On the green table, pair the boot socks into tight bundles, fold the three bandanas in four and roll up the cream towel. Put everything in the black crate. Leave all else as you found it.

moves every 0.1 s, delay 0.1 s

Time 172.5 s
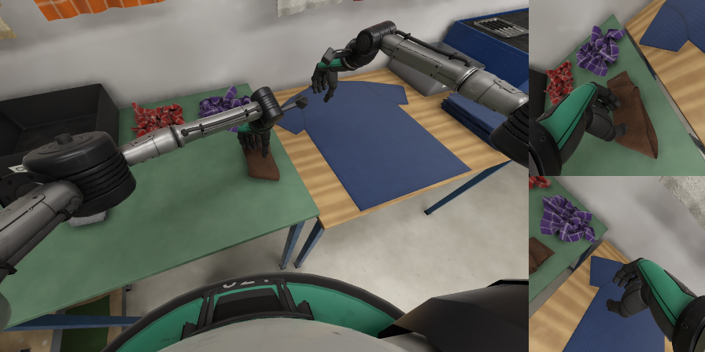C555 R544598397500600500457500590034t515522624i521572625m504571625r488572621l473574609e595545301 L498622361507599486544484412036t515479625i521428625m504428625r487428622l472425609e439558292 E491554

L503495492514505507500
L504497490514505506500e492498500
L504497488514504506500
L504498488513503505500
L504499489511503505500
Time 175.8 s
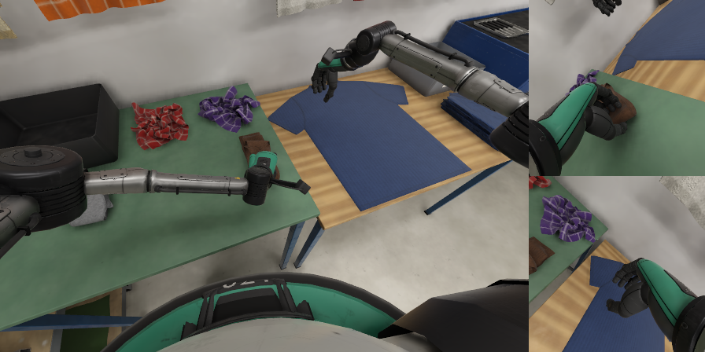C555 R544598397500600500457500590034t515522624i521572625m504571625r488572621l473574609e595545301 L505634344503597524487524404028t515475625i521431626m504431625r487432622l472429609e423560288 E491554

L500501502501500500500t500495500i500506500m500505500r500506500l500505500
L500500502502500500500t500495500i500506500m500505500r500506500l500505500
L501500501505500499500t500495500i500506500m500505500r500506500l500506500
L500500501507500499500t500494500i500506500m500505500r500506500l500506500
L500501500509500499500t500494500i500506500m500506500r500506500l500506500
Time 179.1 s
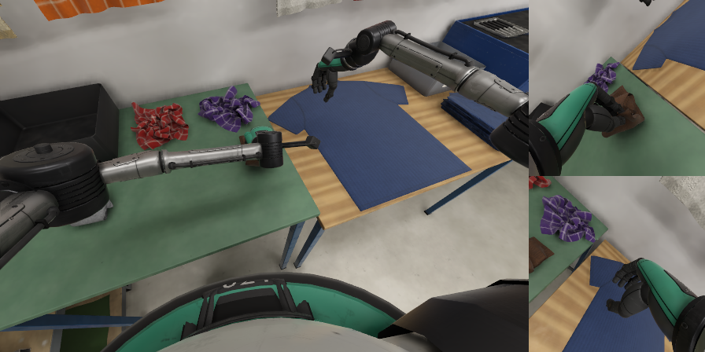C555 R544598397500600500457500590034t515522624i521572625m504571625r488572621l473574609e595545301 L501621356497599515519516403002t515464626i522447626m504447627r487452622l472451610e429560290 E491554

L493502519485490496500e516493506
L493503519486490496500
L493504518486490495500
L493506517487490495500
L493509516488491495500
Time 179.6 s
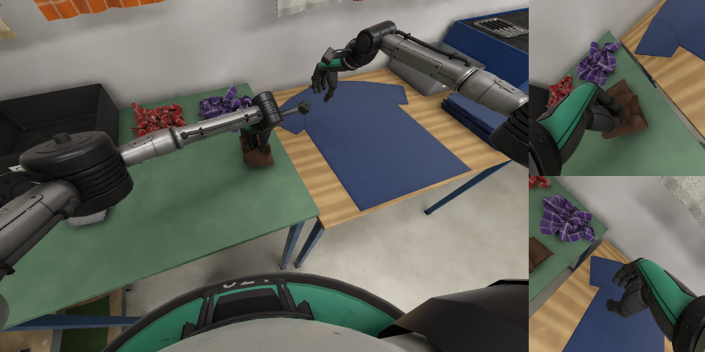C555 R544598397500600500457500590034t515522624i521572625m504571625r488572621l473574609e595545301 L498623365504599489536488407002t515465626i522448626m504447627r487452622l472451610e438557292 E491554

L494512514489493496500
L495513511491494496500e523494502
L496513508494496497500e520493502
L496510507496497498500
L498507504498498498500
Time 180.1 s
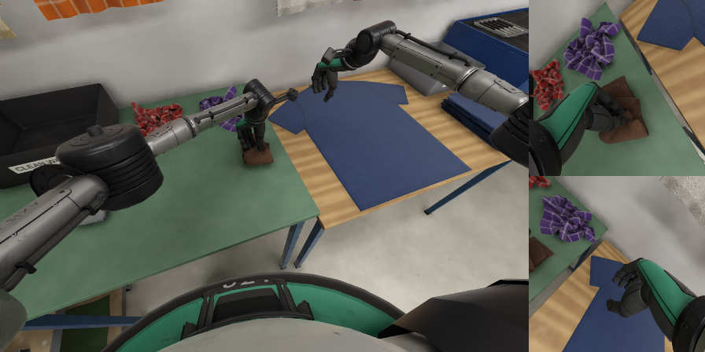C555 R544598397500600500457500590034t515522624i521572625m504571625r488572621l473574609e595545301 L496629370513596474544471415002t515465626i522448626m504447627r487452622l472451610e450555294 E491554

L498505502499498499500
hold
hold
hold
L499500501t502478493
L499500503t501485495i498505498m500501498r500495500l499495500
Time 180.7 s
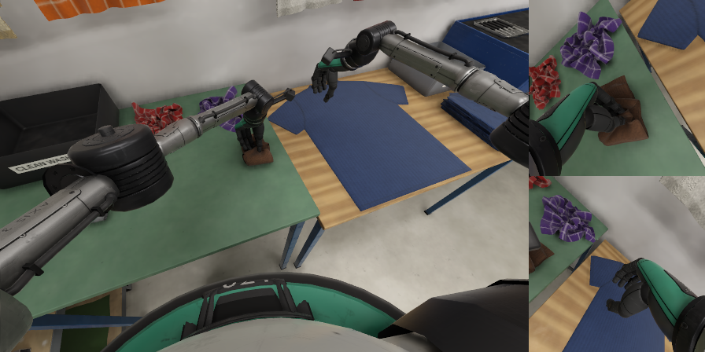C555 R544598397500600500457500590034t515522624i521572625m504571625r488572621l473574609e595545301 L495630371514595473545469416002t515465626i522448626m504447627r487452622l472451610e454555293 E491554

L499500504t501499498i499493500m500491499r499486501l498487501
L499500503t501509498i499485499m500484500r500482500l500481500
L498499503t501512499m500486499r501487500
L498499503t500512499i500488499r501491499
L498499503t500508500i500494500m500498500l501495499
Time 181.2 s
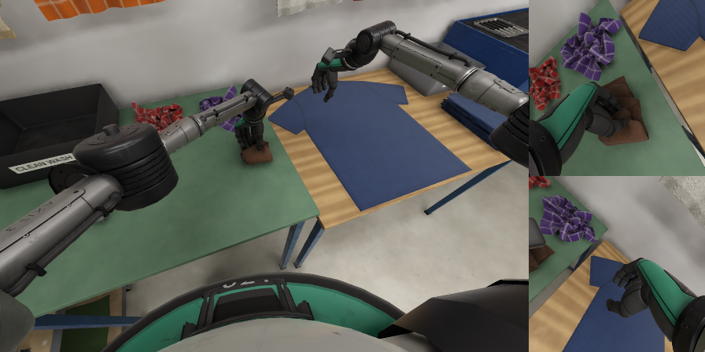C555 R544598397500600500457500590034t515522624i521572625m504571625r488572621l473574609e595545301 L494630372514595473545469416021t515471624i521436625m504434626r487436622l472434610e456554293 E491554

L499500503t500502500i500498500
L498500503t500499500l500498500
L499499502t500497500i500501500
L499499502
hold
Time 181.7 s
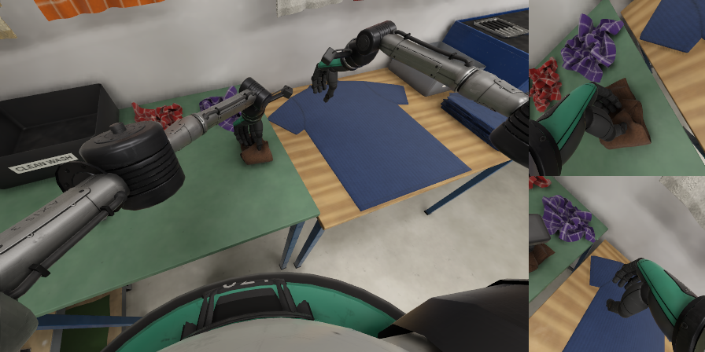C555 R544598397500600500457500590034t515522624i521572625m504571625r488572621l473574609e595545301 L494630374514595473545469416029t515476624i521431625m504432626r488431621l473429609e458553293 E491554

hold
hold
L500496500501501500500
L500491500502501501500
L499485501503501502500
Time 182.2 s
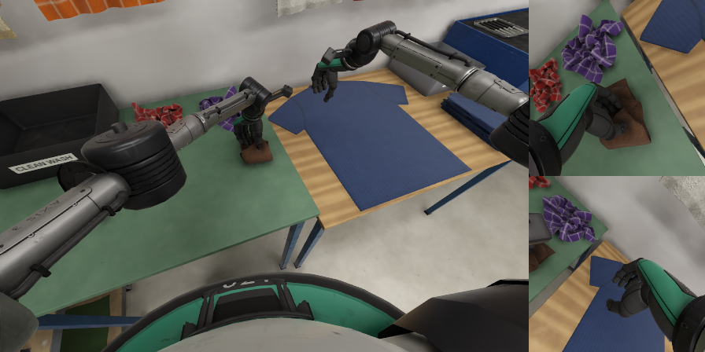C555 R544598397500600500457500590034t515522624i521572625m504571625r488572621l473574609e595545301 L494630374514595473545469416028t515475624i521432625m504432626r488431621l472429609e458553293 E491554

L500482500505502502500
L500481498509503504500
L501483495512504505500
L503487490513504506500
L505491486514504506500e475498500
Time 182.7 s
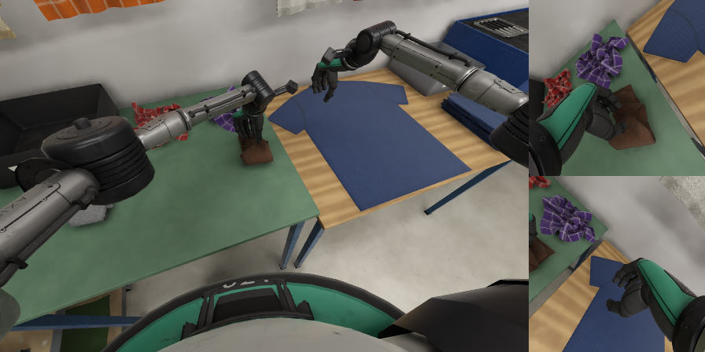C555 R544598397500600500457500590034t515522624i521572625m504571625r488572621l473574609e595545301 L493621374508599485543483411028t515475624i521432625m504432626r488431621l472429609e446553295 E491554

L507494482515504507500
L507495480514504507500
L507497479513504506500
L506499481511503504500
L504500485509503503500
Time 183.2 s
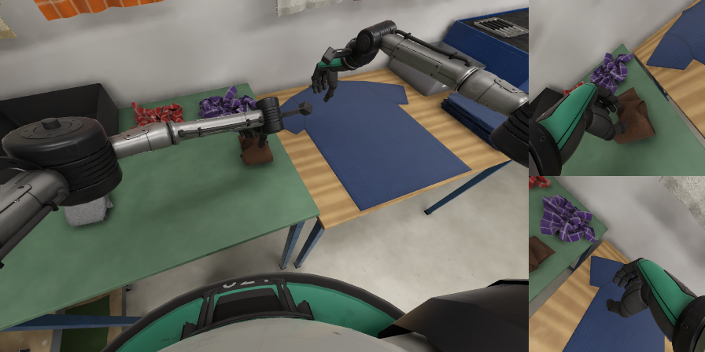C555 R544598397500600500457500590034t515522624i521572625m504571625r488572621l473574609e595545301 L496618366496599510537511408028t515475624i521432625m504432626r488431621l472429609e436553294 E491554

L503500490506502503500
L501500495
hold
L500499500500500500500
hold
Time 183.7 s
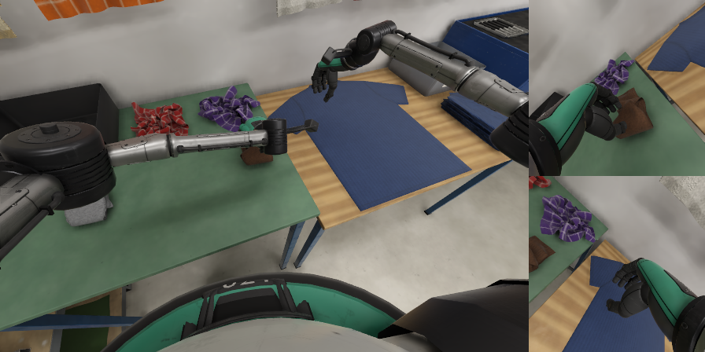C555 R544598397500600500457500590034t515522624i521572625m504571625r488572621l473574609e595545301 L497618362493598520533521408028t515475624i521432625m504432626r488431621l472429609e434554293 E491554

hold
L500500500
Lt500503500i500497500m500497499r500497500l500497500
L501503498502502500500t500507500i500493500m500493499r500493500l500493500
L501505496504504501500m500493500
L500509493507506502500
L500511492508506503500
L501515492508506503500e497505497
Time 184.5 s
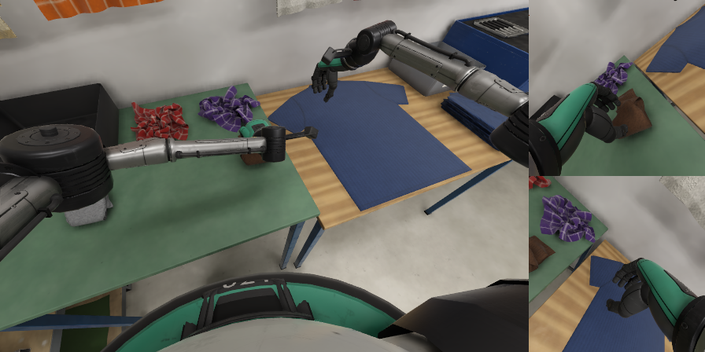C555 R544598397500600500457500590034t515522624i521572625m504571625r488572621l473574609e595545301 L498620361493597525529526408041t515481624i521425625m504425625r488425621l472422609e432555293 E491554

L501516494508505502500e500505498
L500516497507503501500
L500517499505501501500
L500515500504500501500
L500513500
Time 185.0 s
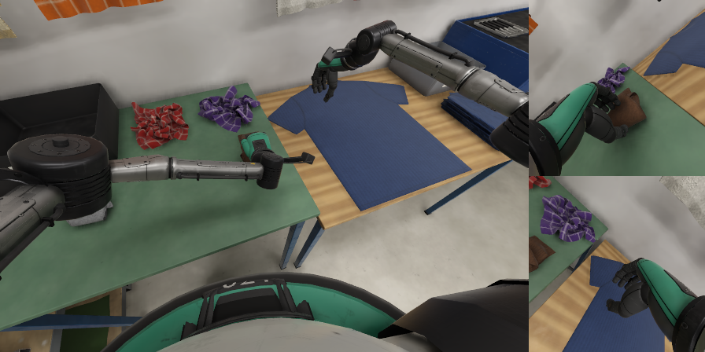C555 R544598397500600500457500590034t515522624i521572625m504571625r488572621l473574609e595545301 L498627359491592537521538410042t515481624i521425625m504424625r488424621l472422609e433558291 E491554

L499509501
L499507501501500500500
hold
hold
hold
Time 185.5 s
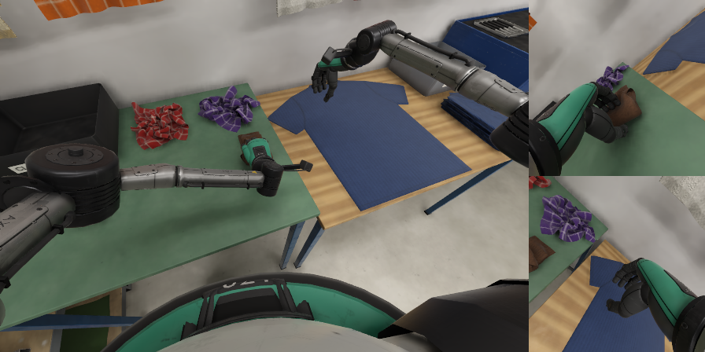C555 R544598397500600500457500590034t515522624i521572625m504571625r488572621l473574609e595545301 L497632360491591540521541411042t515481624i521425625m504424625r488424621l472422609e435561290 E491554

L500500501501500501500t500496500i500502500m500503500r500502500l500502500
L499500502503500501500t500494500i500504500m500505500r500504500l500504500
L500501502504500501500i500504500m500505500r500504500l500504500
L500501502504500501500t500496500i500504500m500505500r500504500l500505500
L500501502505500501500t500497500i500504500m500505500r500504500l500505500
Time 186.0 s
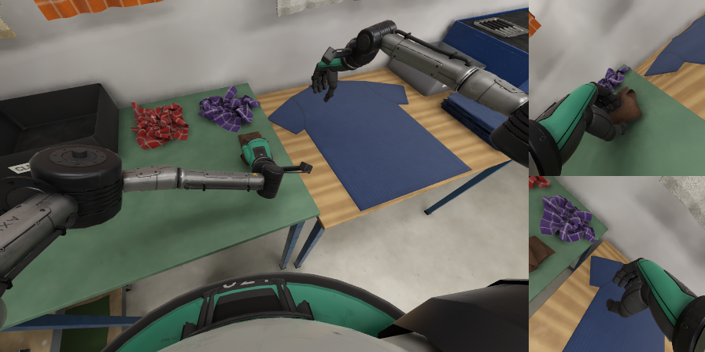C555 R544598397500600500457500590034t515522624i521572625m504571625r488572621l473574609e595545301 L497632361490590543521545413032t515476624i521428625m504429626r488428621l472426609e435562290 E491554

L499501501507500501500t500497500i500504500m500506500r500504500l500505500
L499502501509500502500t500497500i500504500m500506500r500504500l500505500
L499502501512500503500t500496500i500504500m500506499r500504500l500505500
L500502501512500503500t500496500i500504500m500506499r500504500l500505500e512505498
L500502500510500503500t500496500i500505500m500506499r500504500l500506500
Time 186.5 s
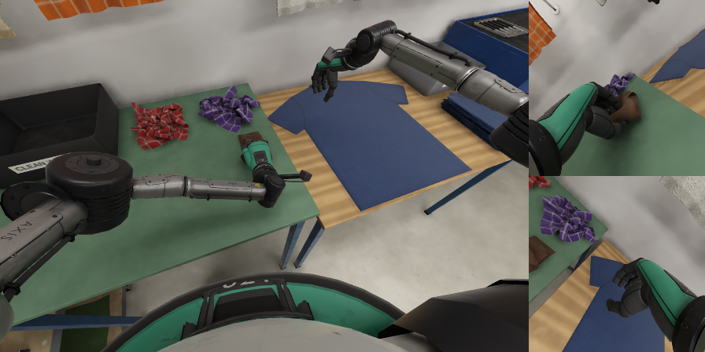C555 R544598397500600500457500590034t515522624i521572625m504571625r488572621l473574609e595545301 L497632362487581557519558421022t515472624i521434625m504436626r488434621l472434609e438564289 E491554

L500502501506500502500t500496500i500505500m500506500r500504500l500506500
L499502502t500495500i500505500m500506500r500504500l500506500
Lt500495500i500506500m501506500r500504500l500506500
L498500502t500494500i500507500m501508499r500504500l500506500
L499499502t500498499i500508499m500508498r500504500l501506500
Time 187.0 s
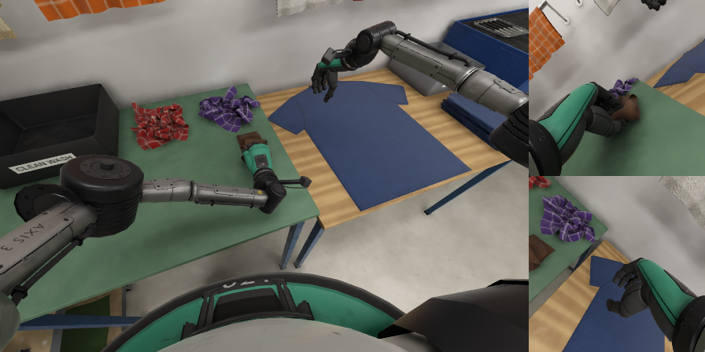C555 R544598397500600500457500590034t515522624i521572625m504571625r488572621l473574609e595545301 L497633363485577562517564425014t515469625i521439626m504441627r488440621l472443610e441566289 E491554

Li500509499m500504498r500504500l501506500
Li500509499r500504500l500505500
Li499509499r500505500
Li499509497r500505500
Lt501491498i499507497m500504498r500507500
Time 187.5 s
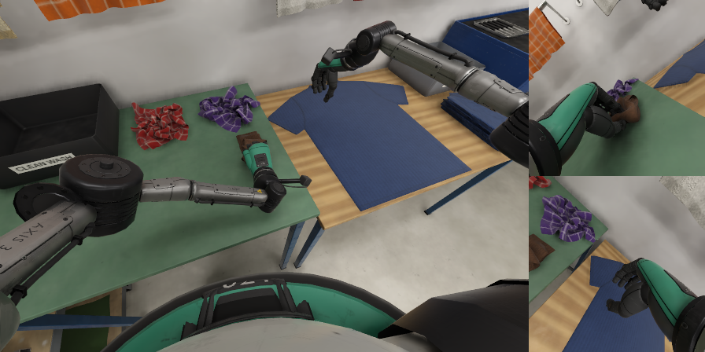C555 R544598397500600500457500590034t515522624i521572625m504571625r488572621l473574609e595545301 L497632363485577562517564425011t514472625i521446627m504444626r488447622l472451610e441566289 E491554

Lt502485496i499508497m500505498
Lt502480495i499508497m500505498
hold
Li499509497
Lt502481495m501504499
Lm501505499
L499500500i499511496
L499498498498499499500t502481495
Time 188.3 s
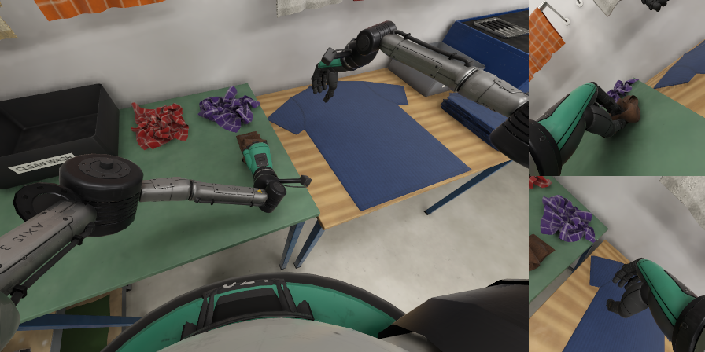C555 R544598397500600500457500590034t515522624i521572625m504571625r488572621l473574609e595545301 L497632363485577563517564425006t514469625i521448626m504447626r487450623l472451610e441565289 E491554

L499494497496499499500m500505498
L500490495494499498500t502481494
L501486494492499498500i500512495m500506497
L501484494490499497500
L501482494489499497500t502481494
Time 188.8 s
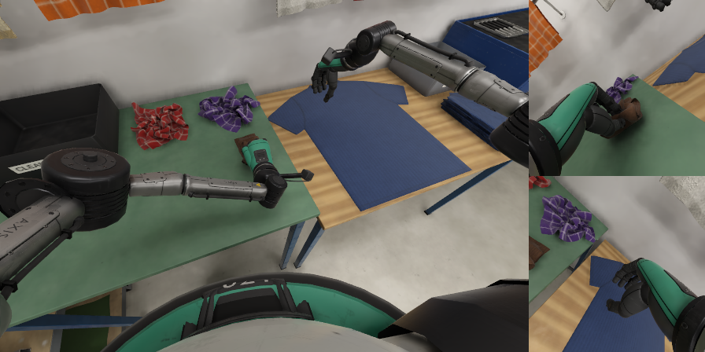C555 R544598397500600500457500590034t515522624i521572625m504571625r488572621l473574609e595545301 L497628360486582555520557420005t514468625i522448626m504447626r487451623l472451610e437563290 E491554

L500482495488499497500
L500481496487499497500e489485505
L500481497486499496500e490484505
L500482498485499496500
L499485499484499496500
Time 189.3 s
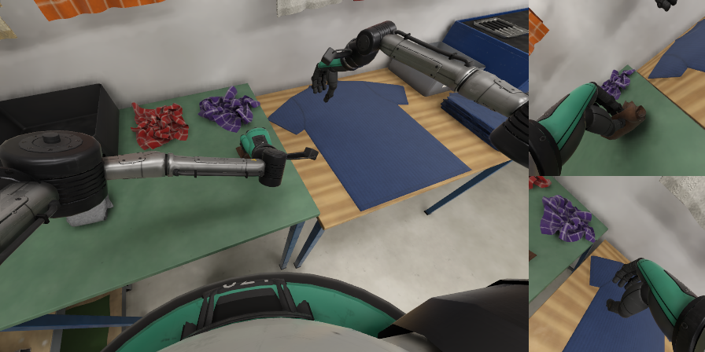C555 R544598397500600500457500590034t515522624i521572625m504571625r488572621l473574609e595545301 L497620358491593535524536410005t514468625i523449626m504447626r487451622l472451610e431557292 E491554

L499489500483499496500
L497494505482499495500
L496498511482499495500
L494500516483499495500
L494500517484499495500
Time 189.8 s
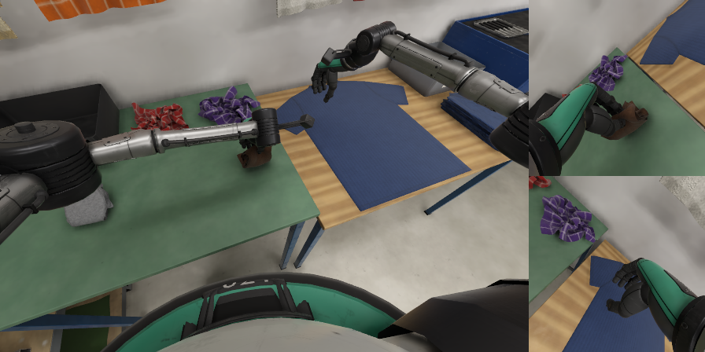C555 R544598397500600500457500590034t515522624i521572625m504571625r488572621l473574609e595545301 L496616359498600506528506404005t514468625i523449626m504447626r488451622l472451610e429553293 E491554

L494501518485499495500e510494505
L495504518487500496500
L495507517489500497500
L495509516491500497500
L495511514492500497500
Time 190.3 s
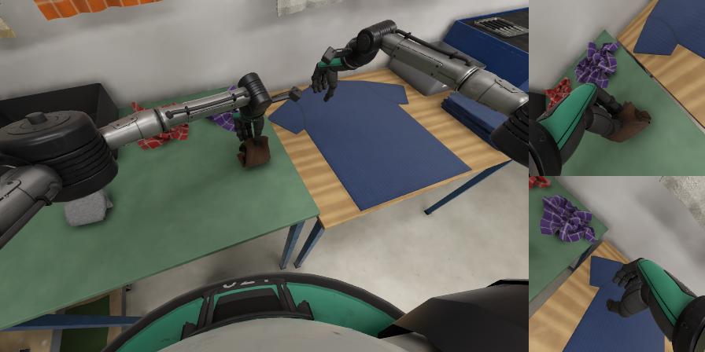C555 R544598397500600500457500590034t515522624i521572625m504571625r488572621l473574609e595545301 L494618367505598482528481406005t514468625i522449626m504448626r488452622l472451610e435551294 E491554

L496513513493500498500
L497514511494500498500
L498515509494500498500
L498514507495500498500
L499512505497500499500
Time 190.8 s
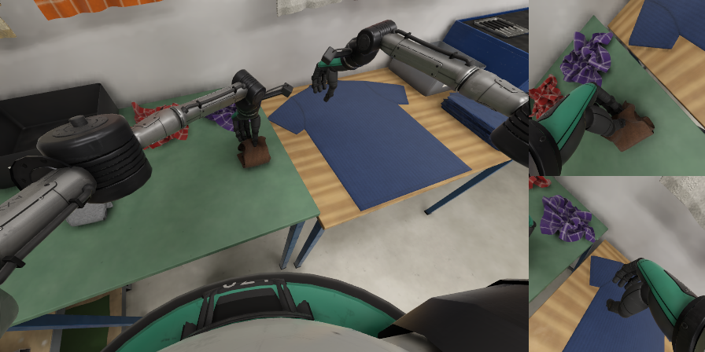C555 R544598397500600500457500590034t515522624i521572625m504571625r488572621l473574609e595545301 L492625372509595469527468409005t514468625i522449626m504448626r488452622l472451610e446552295 E491554

L499509503
L499506501499500500500
hold
L500501500
hold
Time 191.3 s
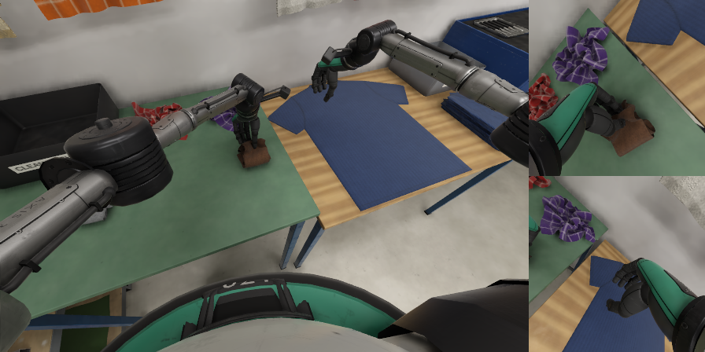C555 R544598397500600500457500590034t515522624i521572625m504571625r488572621l473574609e595545301 L492629374510594467527466410005t514468625i522449626m504448626r488452622l472451610e454553294 E491554

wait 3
L499500501t502483495i498510497m500504498r500500499l500499500
L499499502t501492497i498500499m500497499r499492500l499493501
L500499502t501504499i499486501m500487500r499479502l499482501
L500499502t501510499i499482500m500487499r500479500l501477499
L500499502t501512500i499480499m500484499l501482499
